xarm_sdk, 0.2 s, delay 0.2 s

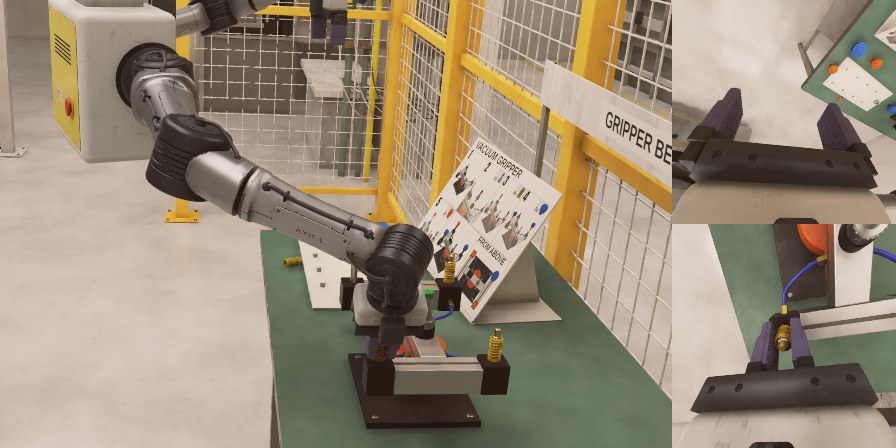R 194 -775 155, 14 39 -91, 94 -34 0, 18. L 596 245 429, 0 0 -100, 0 -100 0, 94. Camera -401 -1733 740, 44 83 -34, 89 -45 6
right.set_servo_cartesian([194.2, -775.3, 155.0, -179.8, -24.3, 69.9])
right.set_gripper_position(164)
left.set_servo_cartesian([596.3, 244.9, 428.8, 180.0, 0.0, 0.0])
left.set_gripper_position(850)

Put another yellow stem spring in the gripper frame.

right.set_servo_cartesian([193.6, -774.6, 150.7, -179.8, -24.4, 69.9])
right.set_gripper_position(1)
left.set_servo_cartesian([596.2, 244.9, 428.7, 180.0, 0.0, 0.1])
